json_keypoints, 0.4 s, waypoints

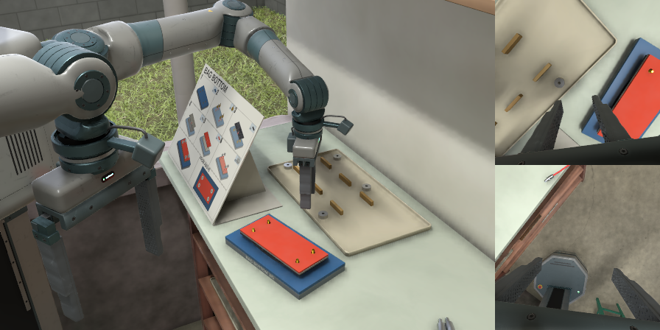R 512 -102 352, 0 0 -100, 0 -100 0, 128. L 439 527 88, 0 0 -100, 35 -94 -1, 54. Camera 969 -434 809, -51 70 -50, 82 56 -5
{"right": {"points": [512.3, -102.1, 472.1, 512.2, -28.3, 352.0, 512.1, -176.3, 352.2]}, "left": {"points": [439.2, 526.4, 207.6, 451.5, 492.2, 87.4, 425.8, 561.6, 87.8]}}

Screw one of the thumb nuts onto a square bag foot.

{"right": {"points": [512.3, -102.0, 472.1, 512.2, -28.1, 352.0, 512.1, -176.1, 352.3]}, "left": {"points": [454.9, 568.8, 183.6, 471.3, 548.4, 63.5, 437.3, 589.0, 63.6]}}
